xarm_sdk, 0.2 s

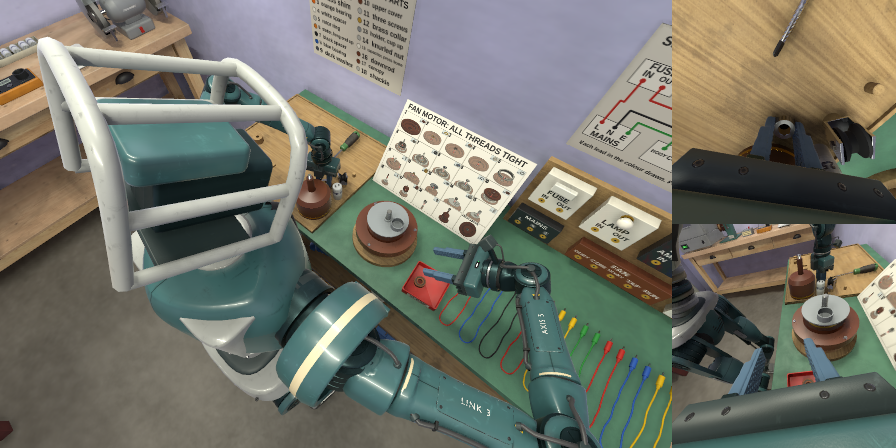R 374 -230 211, -17 85 -50, 98 20 0, 55. L 478 251 24, 0 0 -100, 39 -92 0, 26. Base. Camera -10 -288 928, 36 37 -85, 67 -74 -3
right.set_servo_cartesian([374.0, -230.2, 211.5, -179.4, -60.2, 101.0])
right.set_gripper_position(424)
left.set_servo_cartesian([477.5, 251.3, 24.3, 180.0, 0.1, 22.8])
left.set_gripper_position(198)
base.move(0.0, 0.0, 0.0)

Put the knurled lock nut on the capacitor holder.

right.set_servo_cartesian([373.9, -230.2, 211.5, -179.5, -60.2, 101.0])
left.set_servo_cartesian([477.5, 251.3, 35.9, 179.9, 0.1, 22.8])
left.set_gripper_position(121)
